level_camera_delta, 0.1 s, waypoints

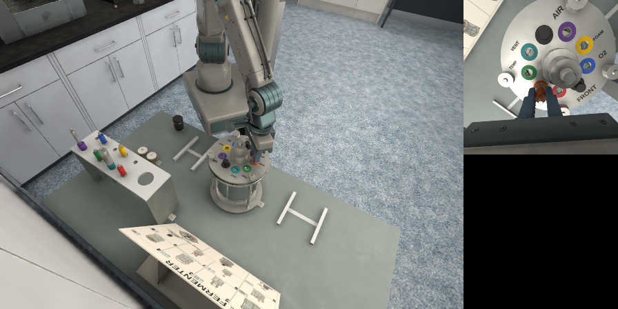R 92 587 480, 0 100 0, -27 0 96, 17. Base. Camera 840, 2 77 64, 100 -3 0

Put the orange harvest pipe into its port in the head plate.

R499501500501499500510 B500500500
